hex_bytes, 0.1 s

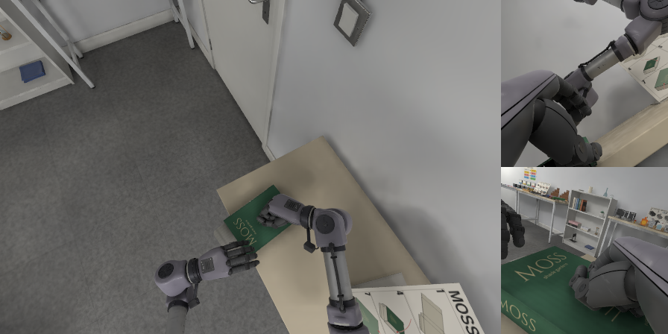R 41 771 125, -50 86 -13, -71 -31 63, 0, tips 35 66 102, 22 42 64, 5 40 64, -11 37 58, -27 36 54. L -3 749 3, 85 47 22, -45 88 -12, 39, tips 15 -20 124, 23 -74 126, 5 -74 125, -13 -75 122, -34 -75 110. Base. Head -8 69. Camera 792, 0 93 36, 100 0 0

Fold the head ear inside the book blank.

800800800800800800FFF8008008008008008008008008008008008008008008007AD7FF809800800800969800800800800800800800800800800800800800800800800800800800800
